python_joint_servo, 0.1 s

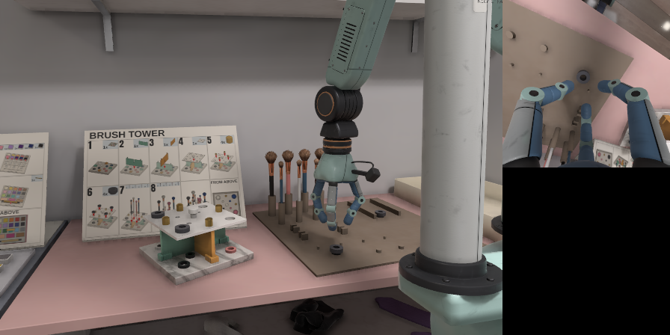R joints -17 30 124 -3 21 -68, 375 124 86, 0 1 -100, 4 100 1, 42, tips 0 -29 147, 25 14 147, -25 14 147. Torso joints 313. Base. Camera -365 461 369, 96 -20 -20, -21 -98 -2
arm.servo_j([-0.305, 0.530, 2.164, -0.047, 0.369, -1.182])
arm.gripper.move(0.042)
arm.move_thumb(0.000, -0.029, 0.147)
arm.move_index(0.025, 0.014, 0.147)
arm.move_middle(-0.025, 0.014, 0.147)
torso.move(0.313)
base.move(0.000, 0.000, 0.000)

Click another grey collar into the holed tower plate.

arm.servo_j([-0.289, 0.578, 2.165, -0.073, 0.322, -1.157])
arm.move_index(0.025, 0.015, 0.147)
